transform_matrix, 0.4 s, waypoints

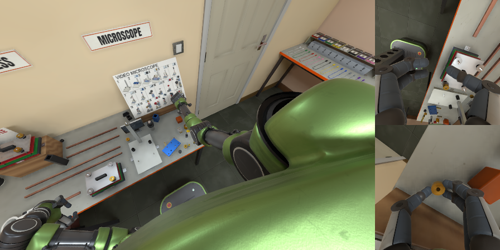R 693 -314 25, 0 0 -100, -70 71 0, 19, tips 0 -19 145, 12 18 147, -12 16 146. L 318 443 188, 0 0 -100, 98 21 0, 30, tips 0 24 130, 12 -23 131, -12 -23 131. Base. Camera 93 -33 879, 45 -26 -85, -49 -87 0
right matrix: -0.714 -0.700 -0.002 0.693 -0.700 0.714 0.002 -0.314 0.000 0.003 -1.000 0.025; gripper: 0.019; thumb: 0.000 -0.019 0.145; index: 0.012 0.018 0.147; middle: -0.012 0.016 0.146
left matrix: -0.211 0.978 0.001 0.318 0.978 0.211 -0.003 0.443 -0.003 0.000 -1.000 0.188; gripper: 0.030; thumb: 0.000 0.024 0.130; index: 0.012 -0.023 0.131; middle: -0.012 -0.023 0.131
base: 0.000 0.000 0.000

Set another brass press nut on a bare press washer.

right matrix: -0.714 -0.700 -0.002 0.693 -0.700 0.714 0.003 -0.314 -0.001 0.003 -1.000 0.029; gripper: 0.004; thumb: 0.000 -0.011 0.142; index: 0.012 0.010 0.144; middle: -0.012 0.010 0.144
left matrix: -0.211 0.978 0.001 0.319 0.978 0.211 -0.003 0.443 -0.003 0.000 -1.000 0.188
